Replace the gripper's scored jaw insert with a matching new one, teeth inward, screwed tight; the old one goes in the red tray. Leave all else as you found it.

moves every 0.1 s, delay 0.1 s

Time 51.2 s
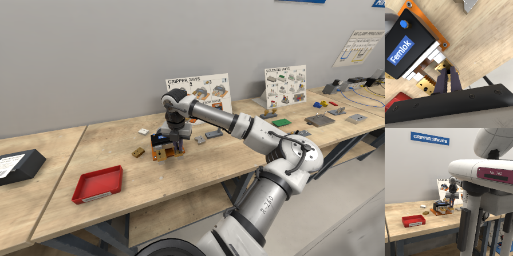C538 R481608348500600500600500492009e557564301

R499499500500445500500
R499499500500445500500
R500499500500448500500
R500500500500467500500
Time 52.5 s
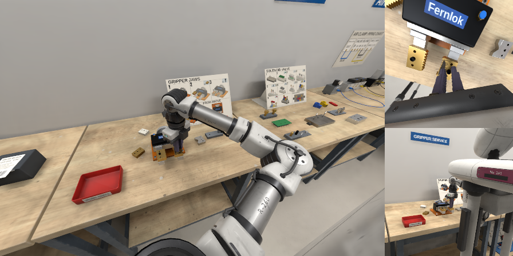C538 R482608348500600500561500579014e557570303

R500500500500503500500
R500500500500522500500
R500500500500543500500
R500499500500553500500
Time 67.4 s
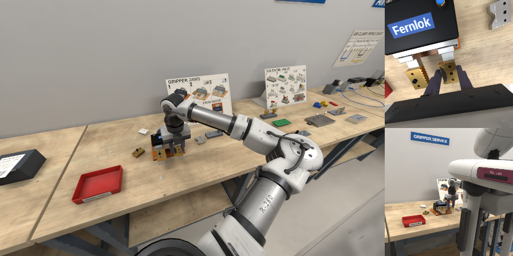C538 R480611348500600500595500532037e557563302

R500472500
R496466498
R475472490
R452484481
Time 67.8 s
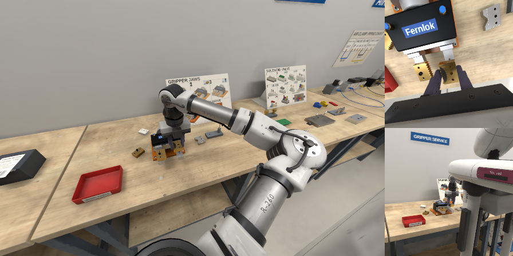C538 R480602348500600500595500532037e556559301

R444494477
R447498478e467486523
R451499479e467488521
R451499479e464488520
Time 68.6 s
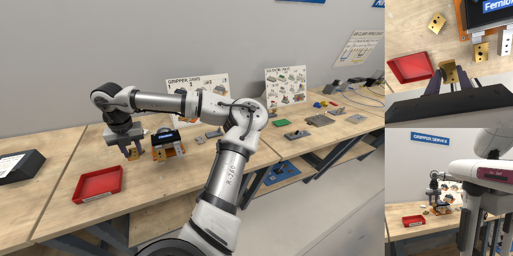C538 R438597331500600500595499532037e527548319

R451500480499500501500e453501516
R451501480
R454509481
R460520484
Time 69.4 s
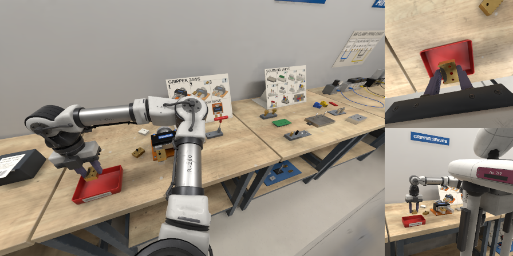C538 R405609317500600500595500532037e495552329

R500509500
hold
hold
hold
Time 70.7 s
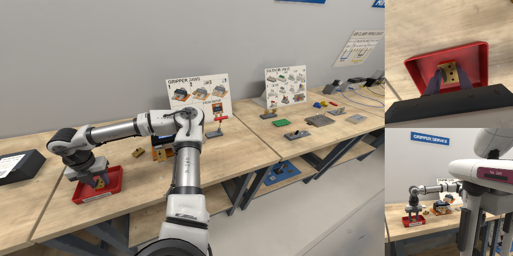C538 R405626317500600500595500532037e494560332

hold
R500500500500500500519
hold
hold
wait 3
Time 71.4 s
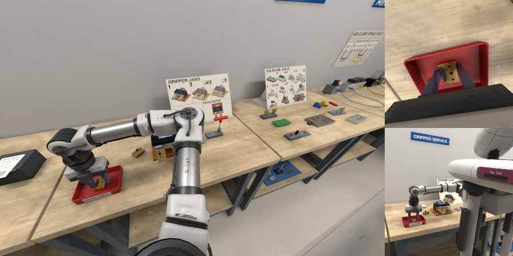C538 R405626318500600500595500532050e494560332

hold
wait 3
R500492500
R500482500
R500469500
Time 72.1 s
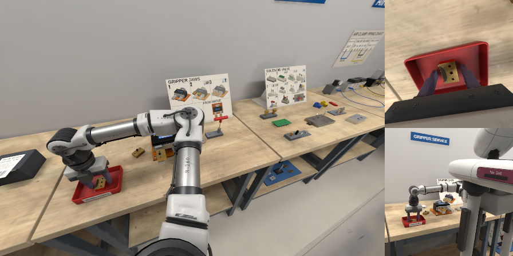C538 R405625317500600500595500532056e494560332

R501463501500504500500
R505471507500522499500
R509485514500541499500e510494497
R510496517500547500500e511501499
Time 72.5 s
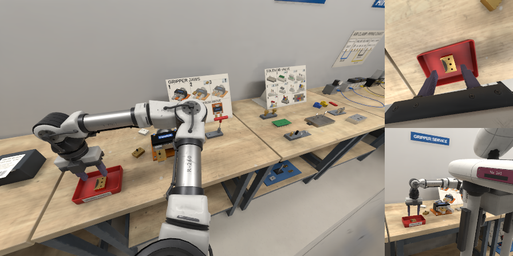C538 R405612319500600500598500520056e495553330

R509499517500545500500
R509500515500542500500
R508500515500542500500e509505501
R509501515500542500500e509509502
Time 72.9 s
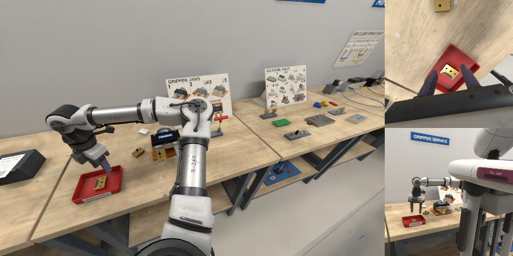C538 R409610326500600500590500456056e500551329

R509501515499542500500
R509500515500542500500
R508499515500542500500e508504500
R508500515500542499500e507507501
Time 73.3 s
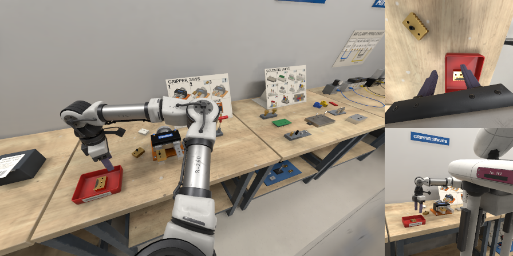C538 R413611331500600500554500416056e504552328

R509501515500542500500
R509500515500542500500
R509500515500542500500e506494497
R509500515500542500500e506506501
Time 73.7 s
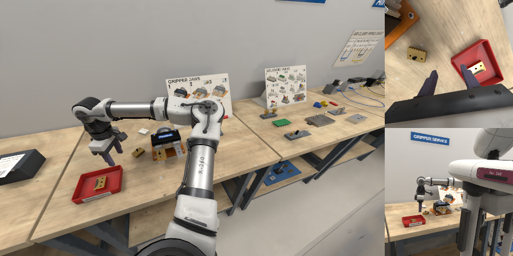C538 R417611337500600500496500400056e507552328

R509500515500542500500e506506501
R508500515500542500500
R508500515500542499500
R509500515500542500500e505504500
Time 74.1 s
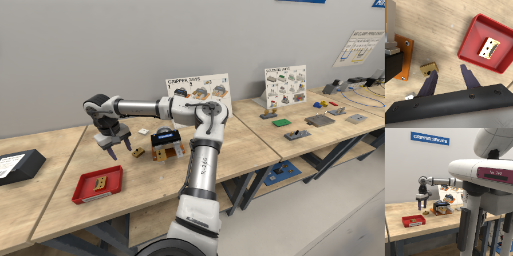C538 R421611344500600500433500426056e509553327

R509500515500542500500e506508501
R509501515500542500500e505502499
R508500515500542500500
R508500515500542500500
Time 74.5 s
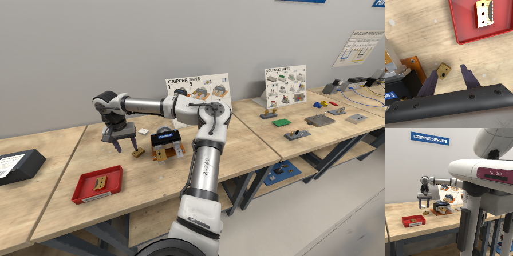C538 R424611350500600500404500470056e511553327

R509501515500542500500e504505501
R509507514499539500500e504511503
R507514512499534500500e503511503
R504517508500521500500e501506502
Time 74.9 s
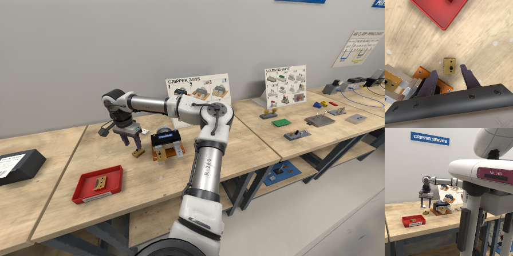C538 R428612357500600500407500537056e513554327

R501516502e501506502
R500510500
hold
hold
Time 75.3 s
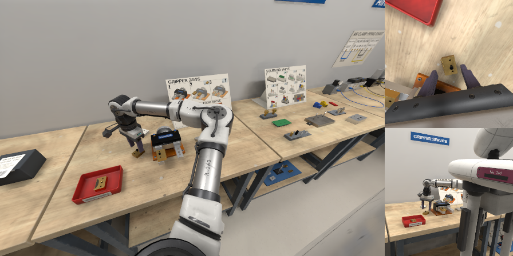C538 R429618359500600500415500553056e514557327

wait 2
R499506500
R499512500
R499516500
R500516500
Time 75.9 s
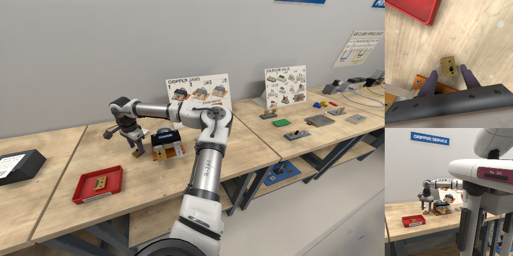C538 R429621359500600500415500553056e514558328

R500514500
R500511500
R500506500
hold
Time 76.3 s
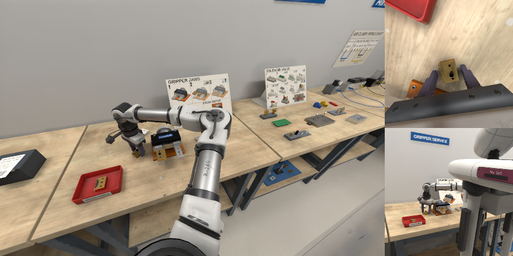C538 R429626359500600500415500553056e514560329

R500500500
hold
R500500500500500499471
hold
R500500500500500500500
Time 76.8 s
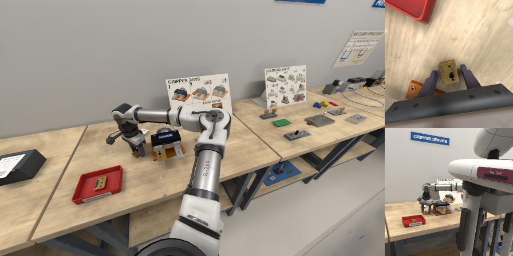C538 R429627359500600500415500553056e513561329

hold
hold
hold
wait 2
R500492500
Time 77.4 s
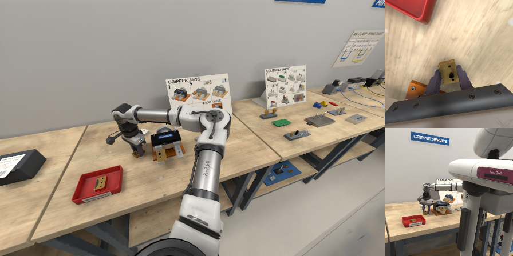C538 R429627359500600500415500553037e513561329

R500481500
R500466500
R500455500500499500500
R502448499500495500500
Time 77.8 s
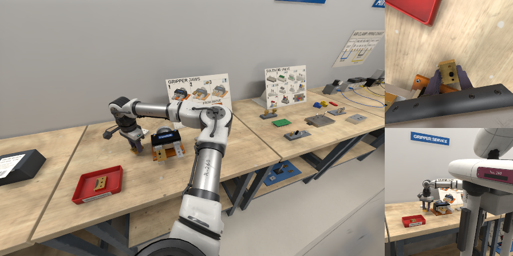C538 R429618359500600500415500553037e513557328

R505447498500489500500
R511460498500476500500
R516478497500464500500
R518492496500459500500
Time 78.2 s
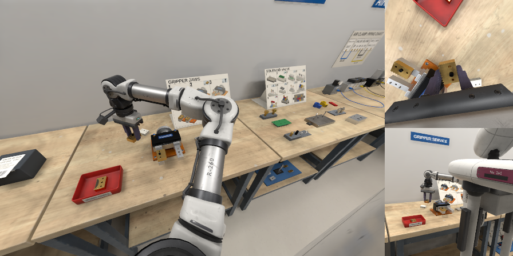C538 R431600358500600500407500537037e514549325

R518497496500458500500
R519499496501458500500
R519499496501458500500
R519499496500458500500
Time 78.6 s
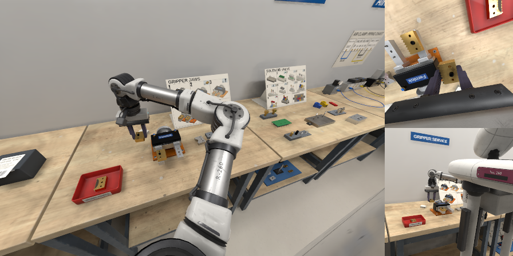C538 R440598357500600500405500470037e522553323

R519499496500458500500
R519500496500457500500
R519500496500457500500e516499491
R519500496500458499500
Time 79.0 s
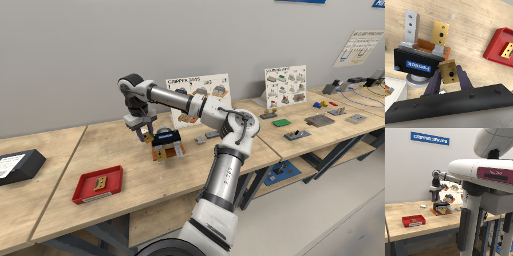C538 R448598355500600500440500420037e529558322

R518499496500458499500
R518499496500458500500e516499490
R519499496500458500500e516497489
R519498495500457500500e516499489
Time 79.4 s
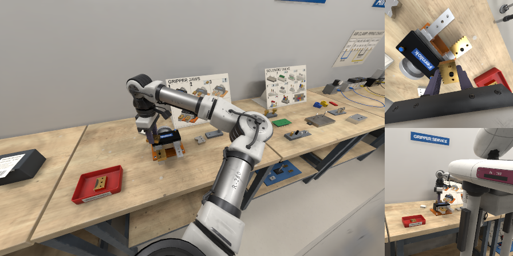C538 R454598353500600500489500401037e535557318

R518499496500457500500e515496488
R519500497500458500500e515501489
R519499496500458500500e515501489
R519500496499458500500e514498488
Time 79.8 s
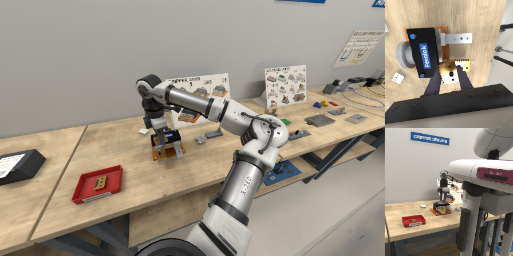C538 R463598352500600500556500417037e542557313

R519499496500457499500e513502490
R518499496500457500500e514499487
R518499496500458500500e514499487
R519500495500458499500e513499487
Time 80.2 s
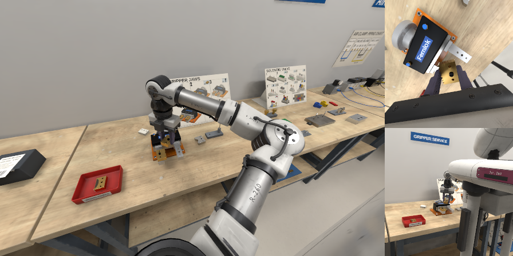C538 R471598350500600500594500465037e548557308

R518502496500458500500e513498486
R517509497500462500500e513505488
R514517497500468500500e512515493
R508520498500481500500
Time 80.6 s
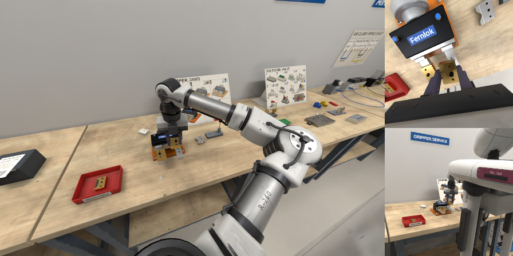C538 R479600348500600500598500521037e554558303

R503517500
R500509500
hold
hold
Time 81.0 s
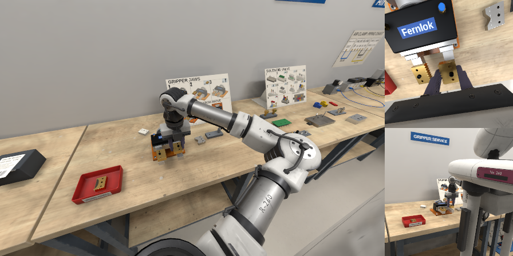C538 R480607348500600500595500531037e556563302

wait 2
R501502499500499500500
R501506499
R501508500
R500508500
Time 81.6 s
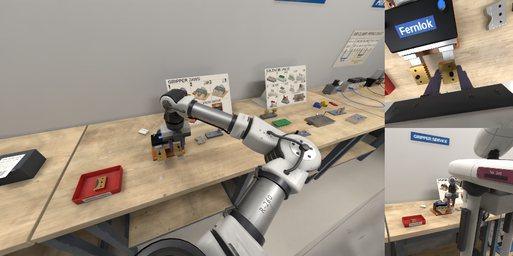C538 R480608348500600500595500532037e557564302

R500508500
R500507500
R500504500
hold
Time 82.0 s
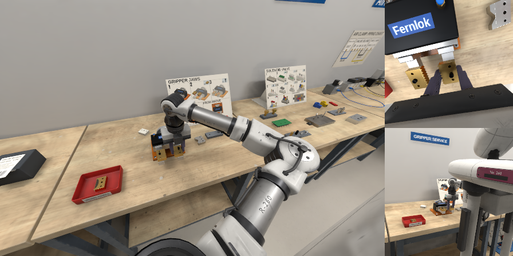C538 R480612348500600500595500532037e557566302

hold
R500499500
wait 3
R500500500500500500515
R500500500500500500511
hold
hold
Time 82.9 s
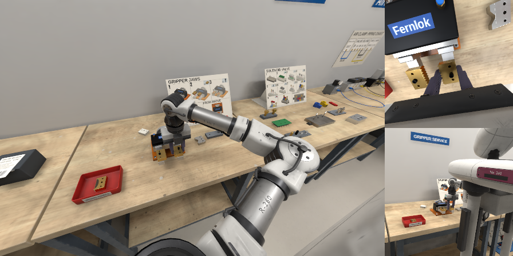C538 R480611348500600500595500532037e557566302

hold
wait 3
R500496500
R500492499
R502490500
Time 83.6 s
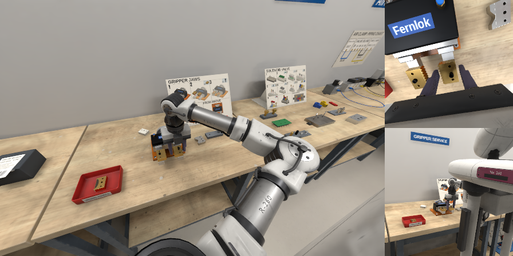C538 R480611348500600500595500532048e557566302

R504492501
R504496501
hold
hold
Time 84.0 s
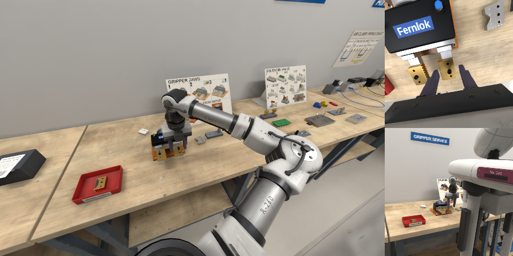C538 R481608348500600500595500532048e557564301

hold
R500499500500500500460
hold
R500499501
R500499500500503500500
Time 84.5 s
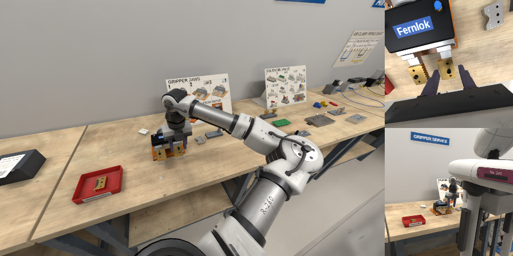C538 R481608348500600500595500532038e557564301

R499500500500522500500
R499500500500543500500
R499500500500554500500
R499501500500557500500
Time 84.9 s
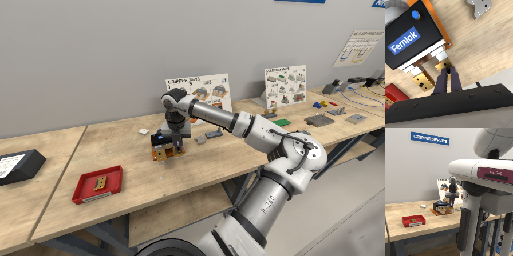C538 R481607348500600500600500492009e557561301

R499501500500557500500
R499501500499556500500
R499501500500556500500
R499501500500556500500e500493497
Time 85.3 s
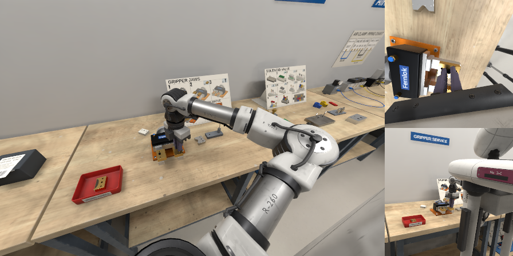C538 R481607348501600500562499422009e556554299

R499501500500556500500e501497498
R500501499500557501500e501501499
R500501499500557500500e501501499
R500501499500556500500e500499499
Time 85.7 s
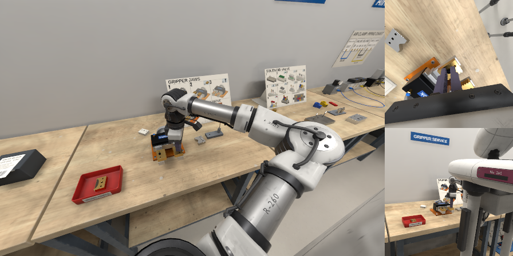C538 R481607348500600500485500401009e556551297

R500501499500556500500e500502501
R500501499500556500500
R500501499499556500500e501503501
R499501499499557500500e500502501
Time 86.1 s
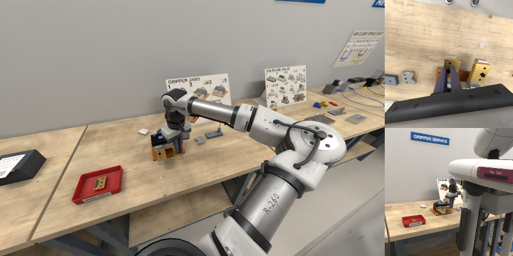C538 R481608348500600500424500435009e556551297

R499501499500557500500e501506502
R499501498500556500500e500501500
R499501498499556500500e501503501
R499501498499556500500e500501501
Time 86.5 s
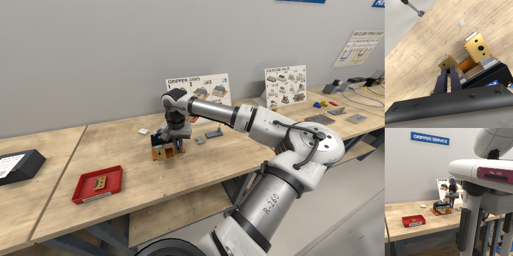C538 R482607348500600501402500522009e556551297

R499501499500556500500e500499500
R499501499500556500500e501503501
R499501499500556501500
R499501499499556501500e498492497
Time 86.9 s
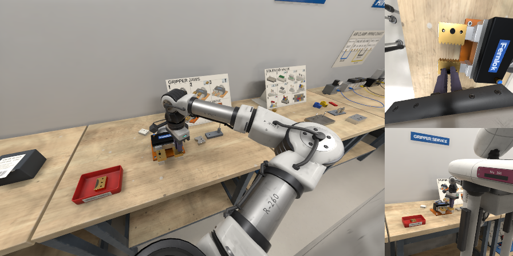C538 R482608348501600500449500586009e556552298

R499501499499557500500e499499500
R499501499499553500500
R499501499500534500500e499496499
hold
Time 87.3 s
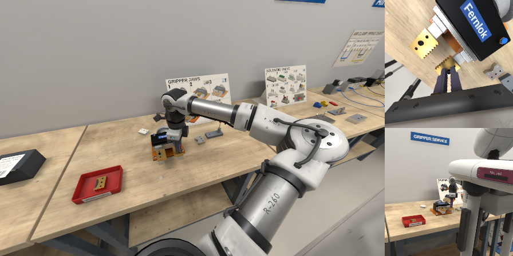C538 R481607348500600500523500597009e555549297

hold
hold
R500500500500500500500
hold
hold
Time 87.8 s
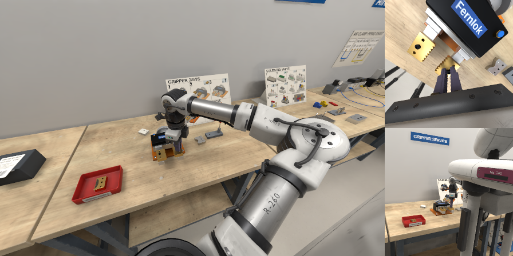C538 R482608348501600500528499596009e555548296

hold
R500500500500500500505
hold
hold
hold
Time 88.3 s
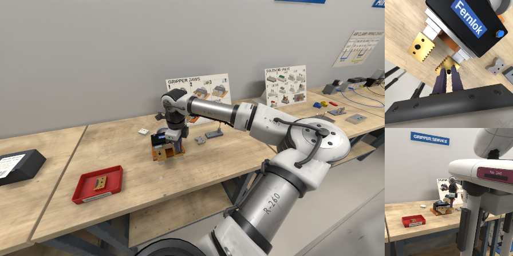C538 R482608348501600501528499596014e555548296

R500500500499491500500
R500500499499471500500
R499501499500453501500
R499501500500446501500
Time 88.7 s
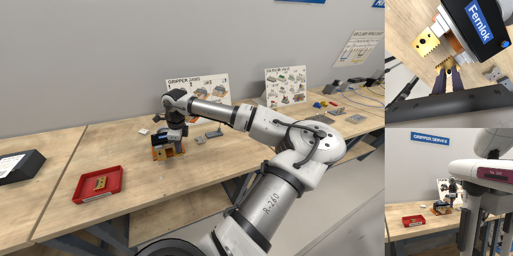C538 R482608348501600500502500600014e556550297

R500500500500446500500
R500500500500446500500
R500500500500445500500
R500500501501445500500e501519506
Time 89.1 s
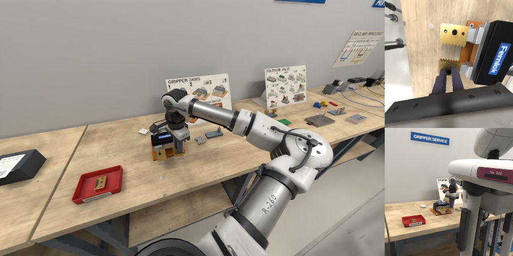C538 R481608348500600499430500571014e557558300

R500499500501446500500
R500500500500446500500e500503501
R500500500500446500500e499497500
R500500500500446500500
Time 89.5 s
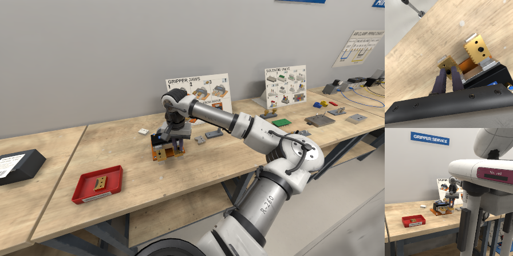C538 R481608348500600500400500500014e557563301

R500500500500445500500e500499500
R500500500500445500500e500497499
R500499500500446500500
R500500500500446500500e501500499
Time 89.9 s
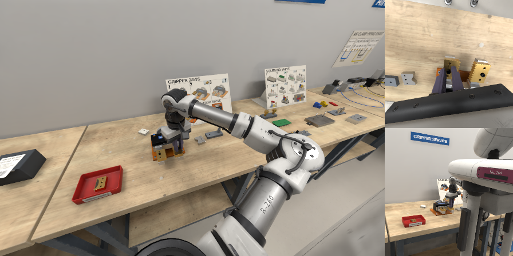C538 R481608348500600500423500436014e557563301

R500501500500445500500e500497499
R500500499500445500500e500500500
R500500500500446500500e500497499
R500500501500446500500
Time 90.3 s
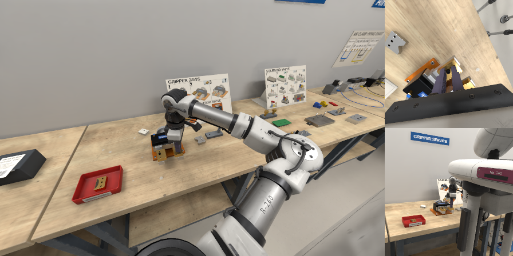C538 R481608348500600500501500400014e557563302

R500500500500445500500e500503501
R500500500500445500500e501497498
R500500500500446500500
R500500500500446500500e500503501
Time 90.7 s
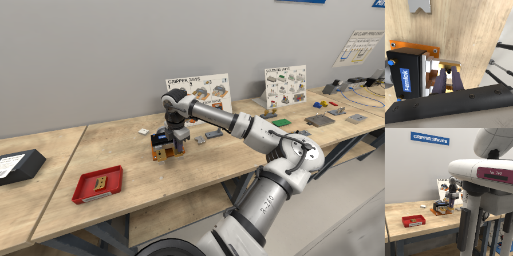C538 R481608348501600500572500430014e557563301

R500500500500446500500e500497499
R500499500500445500500e500497499
R500500499500445500500e500503501
R500500500500446500500e499498500
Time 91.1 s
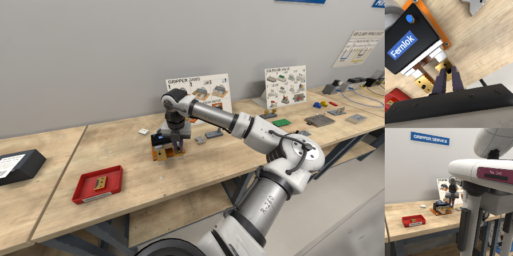C538 R481608348500600500600500502014e557563301

R500500500500446500500
R500500500500446500500e499507503
R500500500500453500500
R500500500500474499500
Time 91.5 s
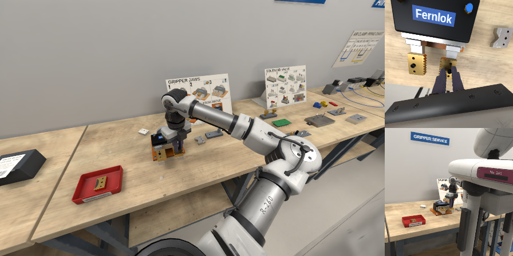C538 R481608348500600500570500572014e557565302

R500500500500492500500
R500500500500499500500
hold
hold
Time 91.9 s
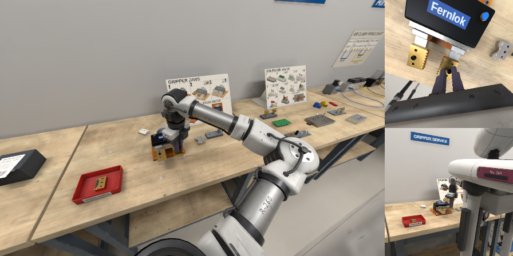C538 R481608348500600500558500581014e557566302

R500500500500500500494
hold
hold
hold
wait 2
